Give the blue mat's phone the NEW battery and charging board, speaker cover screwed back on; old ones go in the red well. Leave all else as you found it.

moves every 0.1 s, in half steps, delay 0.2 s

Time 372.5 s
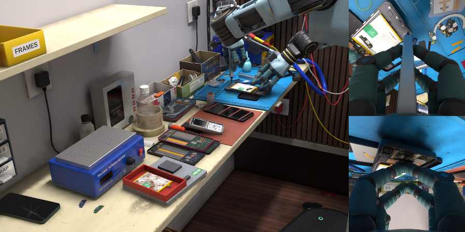C526 R569657634429570505493500400000t517491628i519501626m481505630r481495629e678608659 L554645658516599502475502597007t519513631i519490631m481497629r481507631e538588581

L486498481500652500500
L482498483500652500500e511484519
L478498487500654500500
L478500490500654500500
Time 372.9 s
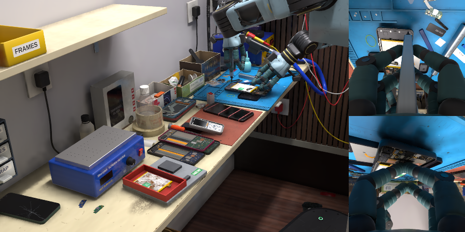C526 R569657634429570505493500400000t517491628i519501626m481505630r481495629e678608659 L552646654512599489558502581007t519513631i519490631m481497629r481507631e539583585

L476500496500654500500
L477500500500654500500
L476500507498652501500
L478500511498652501500
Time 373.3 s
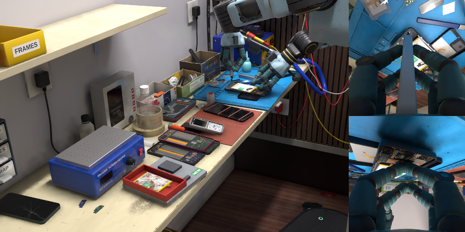C526 R569657634429570505493500400000t517491628i519501626m481505630r481495629e678608659 L548645652499599484600502507007t519513631i519490631m481497629r481507631e540581587

L482500516498652501500
L486500520500652500500
L492500521500654500500
L496502516500626500500e478496483
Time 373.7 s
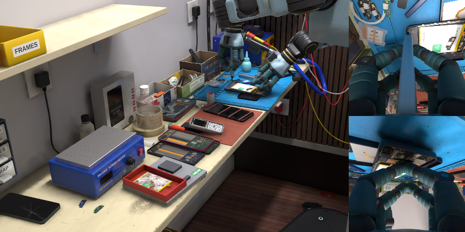C526 R569657634429570505493500400000t517491628i519501626m481505630r481495629e678608659 L544645655487599490569502428007t519513631i519490631m481497629r481507631e538578586

L499504510500580500500
L499510503
L499514503
L500514500
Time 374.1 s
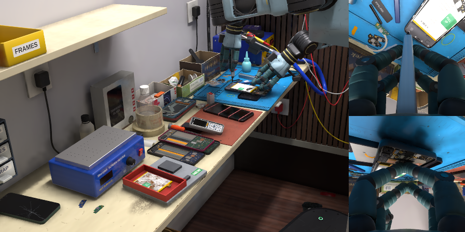C526 R569657634429570505493500400000t517491628i519501626m481505630r481495629e678608660 L544646658483599502502502400007t519513631i519490631m481497629r481507631e535576584

L500510500
hold
L500510500500500500500
hold
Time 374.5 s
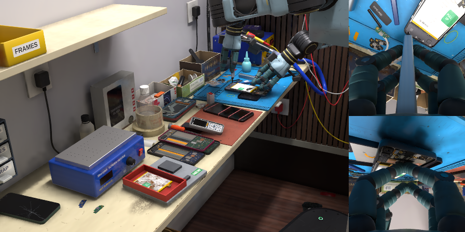C526 R569657634429570505493501400000t517491628i519501626m481505630r481495629e678608660 L544647658483599503497502400007t519513631i519490631m481497629r481507631e535577584

hold
L497510495500476500500
L497510490500448500500
L500510484500410500500
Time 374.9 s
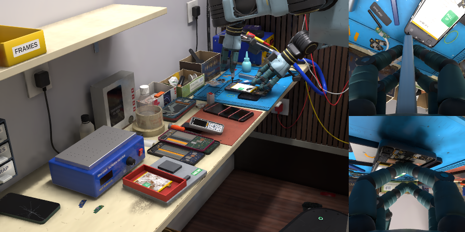C526 R569657634429570505493501400000t517491628i519501626m481505630r481495629e678608659 L544647658484599503497502400007t519513631i519490631m481497629r481507631e535577584

L502512480500380500500
L506512480500362500500
L510512482498354501500
L516510483498350501500
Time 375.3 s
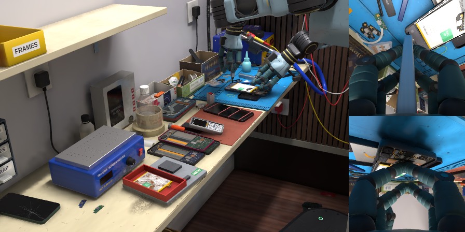C526 R569657634429570505493501400000t517491628i519501626m481505630r481495629e678608659 L544647656485599495545502411007t519513631i519490631m481497629r481507631e536578585

L518510487498350501500
L519510493498350501500
L520510497497350499500t499485494i501524487e516522500
L520510502497350499500
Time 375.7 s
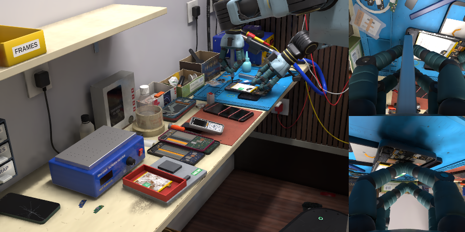C526 R569657634429570505493501400000t517491628i519501626m481505630r481495629e678608659 L547647653494599486597502474007t519513631i519490631m481497629r481507631e539580587

L518510506497350499500
L518510510497350499500
L516510514497350499500
L512510516497350499500
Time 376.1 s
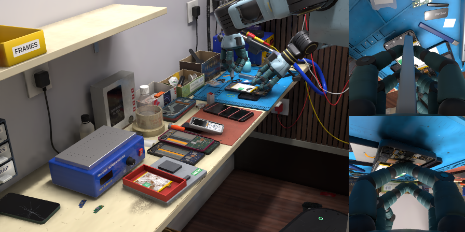C526 R569657634429570505493501400000t517491628i519501626m481505630r481495629e678608659 L551647653508599486583501555007t518513631i519490631m481497629r481507631e541583586

L507510519499350498500
L503510520499350498500e492532475
L496510521499350498500
L494510520499350498500
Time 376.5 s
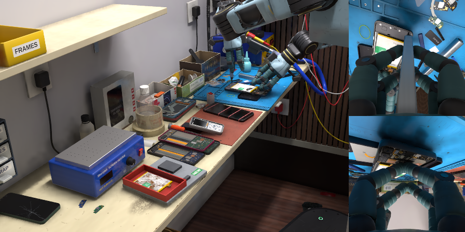C526 R569657634429570505493501400000t517491628i519501626m481505630r481495629e678608659 L554647656515599496514501599007t518513631i519490631m481497629r481507631e539586584

L488510519501350497500
L484510517501350497500
L481510514501350497500
L478510511501350497500e510530485
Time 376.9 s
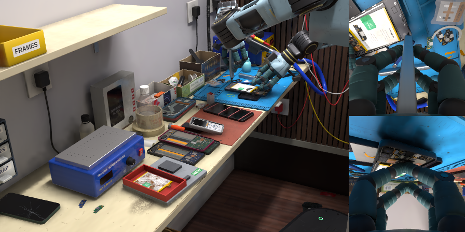C526 R569657634428570505493501400000t517491628i519501626m481505630r481495629e678608659 L553647660513599509435501576007t518513631i519490631m481497629r481507631e538590580

L475510506501350497500
L475510501500350500500
L475510497500354500500
L479510496500374500500
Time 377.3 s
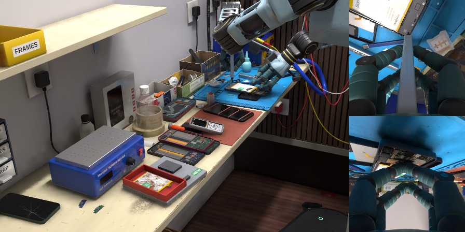C526 R569657634429570505493501400000t517491628i519501626m481505630r481495629e678608659 L550647662503599516400502502007t518513631i519490631m481497629r481507631e539594577

L484508493500400500500
L491502494501438502500
L495496496501472502500
L501492502501512502500
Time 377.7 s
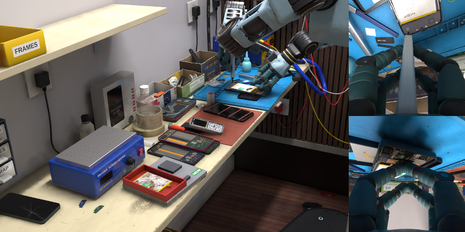C526 R569657634429570505493501400000t517491628i519501626m481505630r481495629e678608659 L546647662492599514421502439007t518513631i519490631m481497629r481507631e542596578

L505490504500548500500
L511492507500590500500
L515496505500622500500
L517498501502642499500
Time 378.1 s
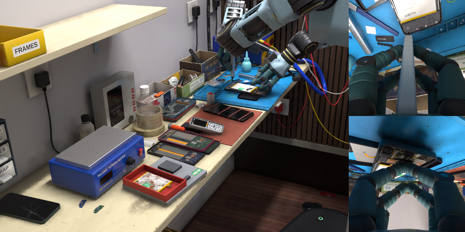C526 R569657634429570505493500400000t517491628i519501626m481505630r481495629e678608659 L547645662493599515416502446007t518513631i519490631m481497629r481507631e541596578

L519498493502650499500
L518498487500652500500
L517500482500652500500e492482507
L513500478500652500500e497482514
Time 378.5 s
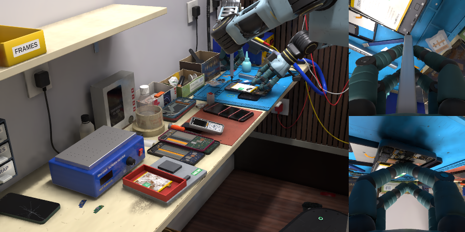C526 R569657634429570505493500400000t517491628i519501626m481505630r481495629e678608659 L550645662505599516402502522007t518513631i519490631m481497629r481507631e538593577

L509502476499654498500e502482515
L505500474500654500500
L501500471500654500500
L495500473500654500500
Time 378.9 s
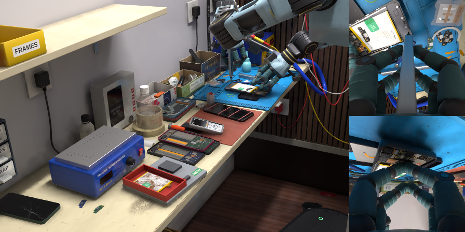C526 R569657634429570505493500400000t517491628i519501626m481505630r481495629e678608659 L552645658515599506454502589007t518513631i519490631m481497629r481507631e536590578

L490500471500654500500
L483500473500652500500
L481500476500652500500
L479500480498652501500
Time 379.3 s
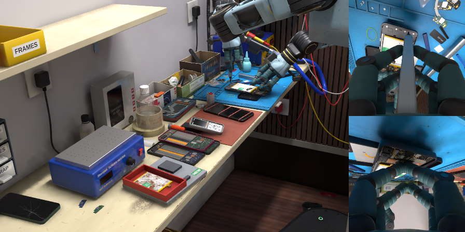C526 R569657634429570505493500400000t517491628i519501626m481505630r481495629e678608659 L551645652514599492540502592007t518513631i519490631m481497629r481507631e537586581

L475498485498654501500
L474498488498654501500
L471498492500654500500
L474500499500652500500e487488494
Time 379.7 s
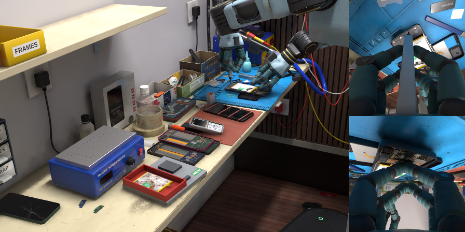C526 R569657634429570505493500400000t517491628i519501626m481505630r481495629e678608659 L547645649502599484596502528007t518513631i519490631m481497629r481507631e537582584

L475500506500652500500e486490497
L482500513498652501500
L484502517498654501500
L489502521498654501500
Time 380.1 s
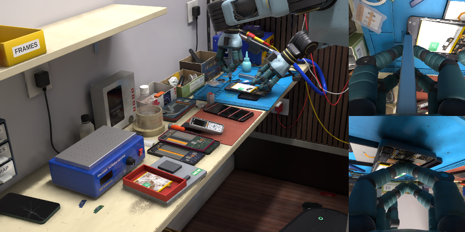C526 R569657634429570505493500400000t517491628i519501626m481505630r481495629e678608659 L543645650489599488583503444007t518513631i519490631m481497629r481507631e535579583

L492504521499646498500
L497504514500604500500t501484493i499524487
L499508505i499524487
L501514502500520500500i499524487
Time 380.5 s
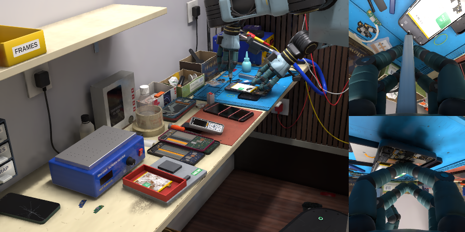C526 R569657634429570505493500400000t517491628i519501626m481505630r481495629e678608659 L541645654483599500512502401007t518513631i519490631m481497629r481507631e532577581

L500516500i499524487
L500514500i499524487
hold
hold
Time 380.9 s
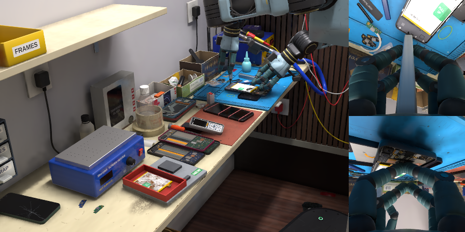C526 R569657634429570505493501400000t517491628i519501626m481505630r481495629e678608659 L541647654484599503496502400007t519513631i519490631m481497629r481507631e531576581

hold
L497512495500476500500
L497512490500448500500
L501512486500410500500
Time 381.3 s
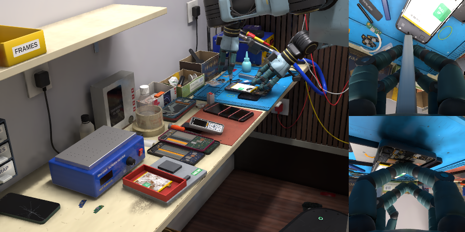C526 R569657634429570506493501400000t517491628i519501626m481505630r481495629e678608659 L541647654484599503496502400007t519513631i519490631m481497629r481507631e531576581

L505512481500380500500
L509512480498362501500e525526510
L512512481498354501500
L516512483498350501500
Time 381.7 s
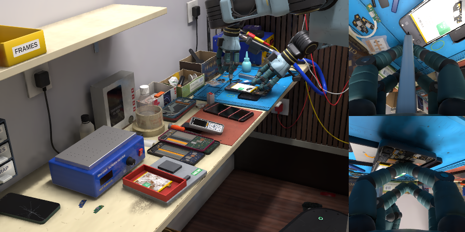C526 R569657634429570506493501400000t517491628i519501626m481505630r481495629e678608659 L542647652485599495545503411007t519513631i519490631m481497629r481507631e532577581

L519510486498350501500
L521510492498350501500
L521512496497350499500
L523512503497350499500
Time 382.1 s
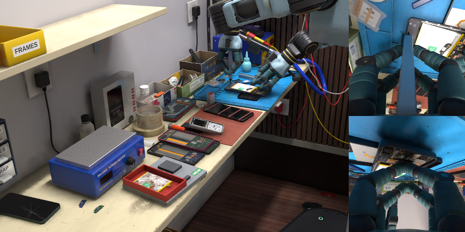C526 R569657634429570506493501400000t517491628i519501626m481505630r481495629e678608659 L545647649494599486597502474007t519513631i519490631m481497629r481507631e535581583

L520510506497350499500
L519510512497350499500
L517510516497350499500
L511510519499350498500e500530481
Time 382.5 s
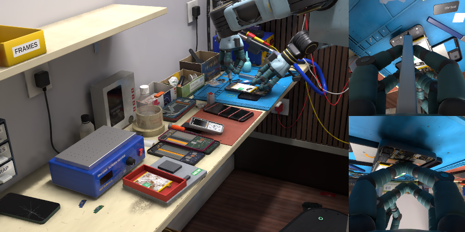C526 R569657634429570506493501400000t517491628i519501626m481505630r481495629e678608659 L549647649507599486584502555007t519513631i519490631m481497629r481507631e537584583

L507510519499350498500e498532478
L501510521499350498500e497532476
L496510521499350498500e495530477
L494510520499350498500e497530476
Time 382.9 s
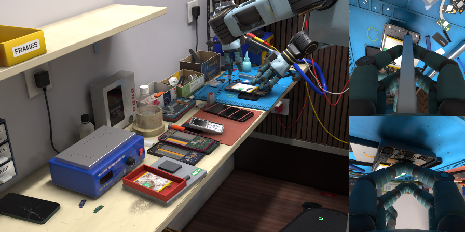C526 R569657634429570505493501400000t517491628i519501626m481505630r481495629e678608659 L551647652515599496514501599007t519513631i519490631m481497629r481507631e536587580

L487510517501350497500
L484510517501350497500
L481510514501350497500
L477510509501350497500
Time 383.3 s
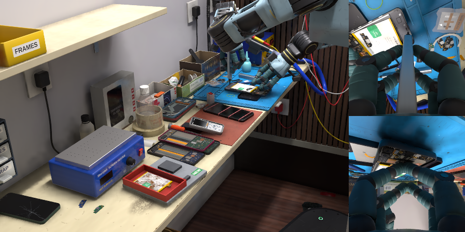C526 R569657634429570505493501400000t517491628i519501626m481505630r481495629e678608659 L551647656513599509435501576007t519513631i519490631m481497629r481507631e535592576

L474510504501350497500
L474510499501350497500
L476510496500354500500e525526499
L480510494500374500500e526524501
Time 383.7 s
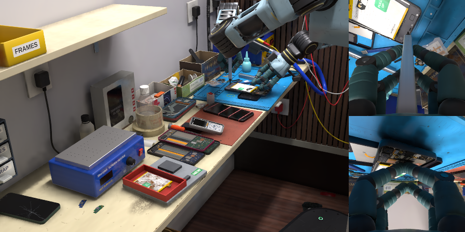C526 R569657634429570505493501400000t517491628i519501626m481505630r481495629e678608659 L547647659502599516400502502007t519513631i519490631m481497629r481507631e536595574

L486510492500400500500
L490504495500438500500
L495496496500472500500
L501492502500512500500
